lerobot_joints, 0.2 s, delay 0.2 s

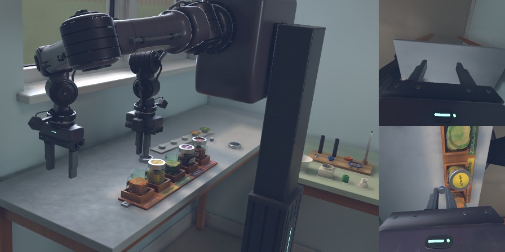R joints 84 0 -110 101 -71 -10 100, 317 61 939, 0 0 -100, -100 0 0, 15. L joints 60 83 -79 116 -75 -11 32, 354 368 967, 0 0 -100, 100 0 0, 68. Torso joints 853. Base. Camera -394 1101 1421, 45 -84 -29, -87 -49 9
{"right_j1.pos": 84.3, "right_j2.pos": -0.2, "right_j3.pos": -110.1, "right_j4.pos": 100.7, "right_j5.pos": -71.2, "right_j6.pos": -9.5, "right_j7.pos": 100.2, "right_grip.pos": 13, "left_j1.pos": 60.4, "left_j2.pos": 82.7, "left_j3.pos": -79.2, "left_j4.pos": 116.5, "left_j5.pos": -74.7, "left_j6.pos": -11.4, "left_j7.pos": 31.7, "left_grip.pos": 62, "t1.pos": 853.1, "forward.pos": 0.0, "left.pos": 0.0, "turn_left.pos": 0.0}

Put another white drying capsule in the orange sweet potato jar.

{"right_j1.pos": 82.1, "right_j2.pos": -14.9, "right_j3.pos": -108.3, "right_j4.pos": 92.2, "right_j5.pos": -73.7, "right_j6.pos": -8.5, "right_j7.pos": 106.9, "right_grip.pos": 10, "left_j1.pos": 60.5, "left_j2.pos": 82.5, "left_j3.pos": -79.2, "left_j4.pos": 116.5, "left_j5.pos": -74.9, "left_j6.pos": -11.5, "left_j7.pos": 32.0, "left_grip.pos": 62, "t1.pos": 852.8, "forward.pos": 0.0, "left.pos": 0.1, "turn_left.pos": 0.0}
